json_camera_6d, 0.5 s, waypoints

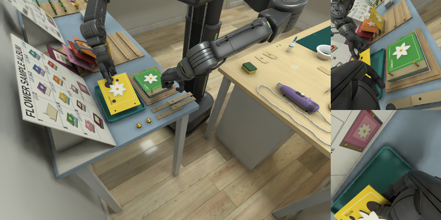R -227 -115 733, 44 87 -24, -15 34 93, 0, tips 13 34 104, 20 42 105, 5 42 105, -8 36 47, -18 35 43. L 26 -79 672, -1 64 77, 84 43 -34, 17, tips 14 -19 91, 14 -60 92, 5 -37 62, -9 -33 56, -18 -33 50. Base. Camera 1368, 1 -64 -77
{"right": {"position": [-0.227, -0.115, 0.733], "rotation": [-0.887, 0.367, -0.279, -0.153, 0.338, 0.929], "gripper": 0.000, "thumb": [0.013, 0.034, 0.104], "index": [0.020, 0.042, 0.105], "middle": [0.005, 0.042, 0.105], "ring": [-0.008, 0.036, 0.047], "little": [-0.018, 0.035, 0.043]}, "left": {"position": [0.026, -0.079, 0.672], "rotation": [0.549, -0.639, 0.540, 0.836, 0.427, -0.345], "gripper": 0.017, "thumb": [0.014, -0.019, 0.091], "index": [0.014, -0.060, 0.092], "middle": [0.005, -0.037, 0.062], "ring": [-0.009, -0.033, 0.056], "little": [-0.018, -0.033, 0.050]}, "base": [0.000, 0.000, 0.000]}

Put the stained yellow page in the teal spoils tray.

{"right": {"position": [-0.227, -0.105, 0.745], "rotation": [-0.889, 0.358, -0.287, -0.174, 0.315, 0.933], "gripper": 0.000, "thumb": [0.018, 0.067, 0.083], "index": [0.015, 0.026, 0.097], "middle": [0.004, 0.026, 0.094], "ring": [-0.009, 0.035, 0.047], "little": [-0.018, 0.035, 0.043]}, "left": {"position": [0.026, -0.079, 0.672], "rotation": [0.549, -0.639, 0.539, 0.836, 0.427, -0.345], "gripper": 0.018, "thumb": [0.013, -0.018, 0.091], "index": [0.014, -0.061, 0.092], "middle": [0.006, -0.037, 0.062], "ring": [-0.009, -0.033, 0.056], "little": [-0.018, -0.033, 0.050]}, "base": [0.000, 0.000, 0.000]}
